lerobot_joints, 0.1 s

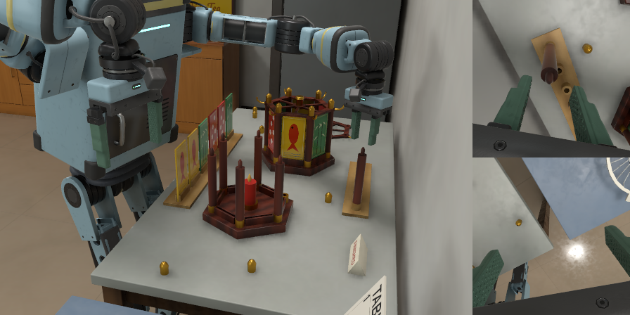R joints -18 128 27 105 121 -77 29, 412 -381 372, 0 0 -100, 0 -100 0, 110. L joints 94 26 -83 56 84 -91 -77, 604 241 221, 0 0 -100, -95 30 0, 42. Torso joints 509. Base. Camera 956 -905 690, -49 76 -42, 84 54 0
{"right_j1.pos": -17.5, "right_j2.pos": 128.1, "right_j3.pos": 27.4, "right_j4.pos": 104.8, "right_j5.pos": 121.3, "right_j6.pos": -77.2, "right_j7.pos": 29.2, "right_grip.pos": 100, "left_j1.pos": 94.3, "left_j2.pos": 25.6, "left_j3.pos": -83.3, "left_j4.pos": 56.0, "left_j5.pos": 83.5, "left_j6.pos": -91.2, "left_j7.pos": -77.2, "left_grip.pos": 38, "t1.pos": 509.4, "forward.pos": 0.0, "left.pos": 0.0, "turn_left.pos": 0.0}

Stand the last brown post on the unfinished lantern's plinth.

{"right_j1.pos": -17.6, "right_j2.pos": 128.1, "right_j3.pos": 27.4, "right_j4.pos": 104.7, "right_j5.pos": 121.3, "right_j6.pos": -77.2, "right_j7.pos": 29.2, "right_grip.pos": 100, "left_j1.pos": 93.5, "left_j2.pos": 25.3, "left_j3.pos": -83.4, "left_j4.pos": 55.6, "left_j5.pos": 83.1, "left_j6.pos": -90.3, "left_j7.pos": -77.3, "left_grip.pos": 38, "t1.pos": 509.3, "forward.pos": 0.1, "left.pos": -0.1, "turn_left.pos": 0.0}
